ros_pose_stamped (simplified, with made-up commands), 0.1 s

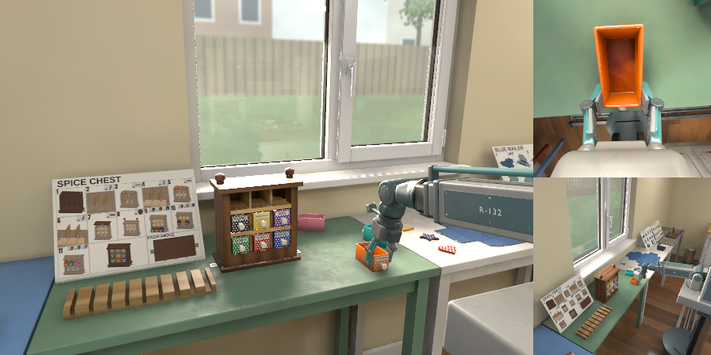R 597 14 835, 26 -1 -97, -3 -100 0, 53. Base. Camera -250 652 1318, 92 -31 -23, -32 -95 0
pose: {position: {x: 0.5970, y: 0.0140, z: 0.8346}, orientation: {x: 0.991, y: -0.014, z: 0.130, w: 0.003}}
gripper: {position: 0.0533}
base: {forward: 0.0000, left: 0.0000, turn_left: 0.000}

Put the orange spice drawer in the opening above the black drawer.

pose: {position: {x: 0.5959, y: 0.0209, z: 0.8596}, orientation: {x: 0.991, y: -0.014, z: 0.131, w: 0.003}}
gripper: {position: 0.0438}
